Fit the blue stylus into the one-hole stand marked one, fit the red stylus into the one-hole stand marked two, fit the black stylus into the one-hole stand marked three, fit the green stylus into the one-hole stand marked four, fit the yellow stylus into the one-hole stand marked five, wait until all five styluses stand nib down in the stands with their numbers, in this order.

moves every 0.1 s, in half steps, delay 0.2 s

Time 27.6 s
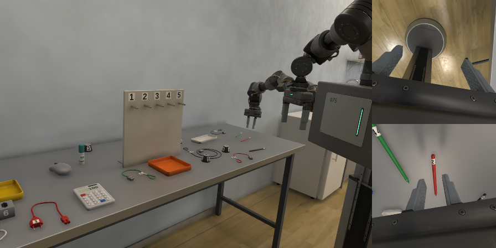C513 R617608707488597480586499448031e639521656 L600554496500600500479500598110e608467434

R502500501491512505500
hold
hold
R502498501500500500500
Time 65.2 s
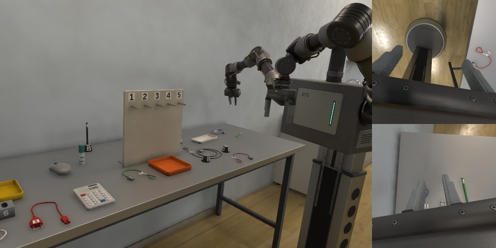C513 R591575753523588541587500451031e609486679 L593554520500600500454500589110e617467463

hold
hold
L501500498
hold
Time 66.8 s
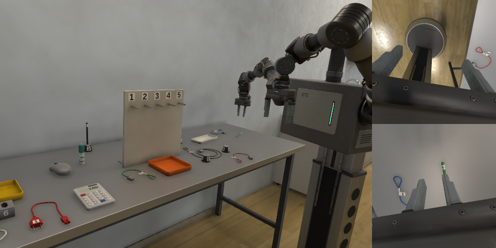C513 R608599742493599489588500452031e628506688 L593554520500600500454500589110e617467463

R507536473478498513500
R501524481484500508500
R500510489
hold
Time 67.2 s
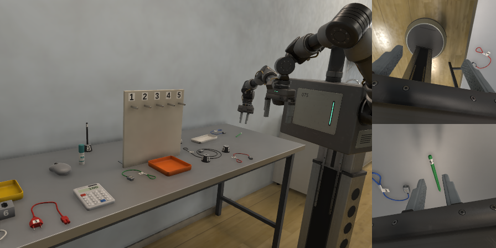C513 R610608736484594471588500453031e628516690 L593554521500600500454500589110e617467463

hold
hold
R494506489
R485514479
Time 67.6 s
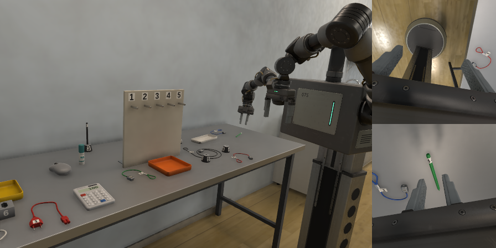C513 R610608735484594470588500453031e628516691 L593554520500600500454500589110e617467463

R478528469
R476540464
R482548471
R489548485
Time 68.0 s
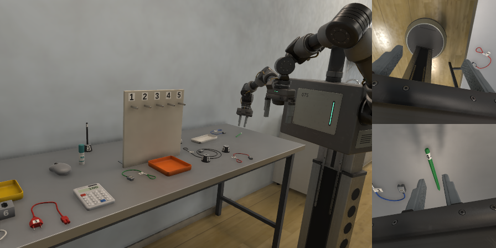C513 R606613730484594470588500453031e630516690 L593554520500600500454500589110e617467463

R494544493
R497536497
R499526497
R501516498
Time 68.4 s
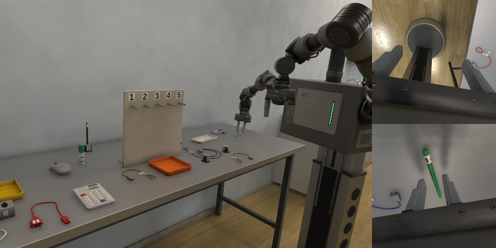C513 R604623727484594470588500453031e632522691 L593554521500600500454500589110e617467463

hold
R500502500
R500500500500500500469
hold
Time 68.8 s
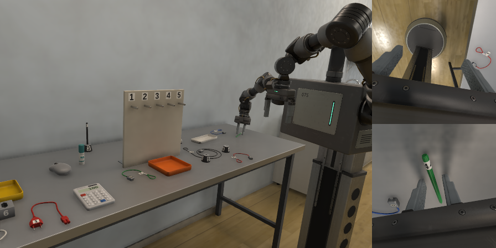C513 R604626727484594470588500453031e631525692 L593554520500600500454500589110e617467463

hold
hold
hold
hold
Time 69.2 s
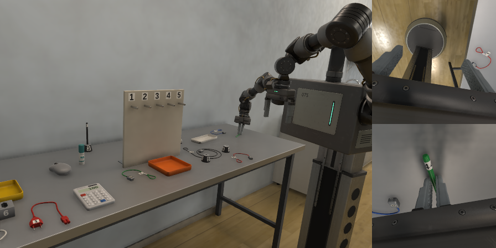C513 R604626727484594470588500453009e631525692 L593554520500600500454500589110e617467463

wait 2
R500476500
R500448500
R503418497498500499500
R502400494497504501500
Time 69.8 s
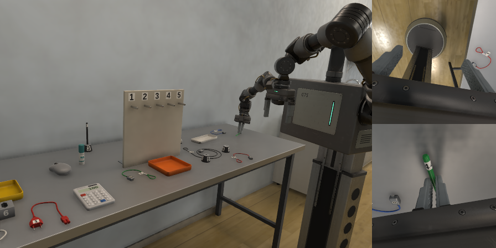C513 R604621727484594470588500453008e632521691 L593554521500600500454500589110e617467463

R502406490497514503500
R502424486495520502500
R503450486497518503500
R502472490497514501500
